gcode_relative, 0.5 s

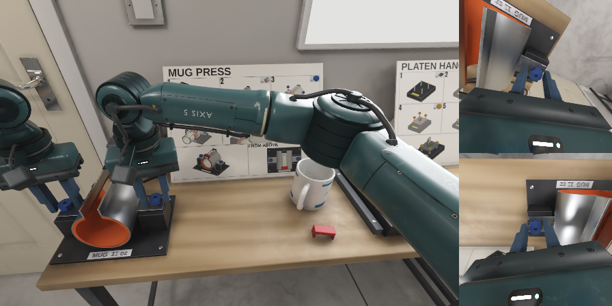R 427 115 82, -1 1 -100, -23 97 1, 31. L 429 289 80, 1 0 -100, -23 97 0, 31. Base. Head -5 36. Camera 116 -8 409, 81 -7 -59, -9 -100 0

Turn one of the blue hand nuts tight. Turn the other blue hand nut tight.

T1 G91 G1 X-0.5 Y-0.8 Z0.2 A0.1 B-0.4 C33.2 S0.0
T2 G91 G1 X0.2 Y0.5 Z0.0 A-0.4 B0.3 C33.3 S0.1
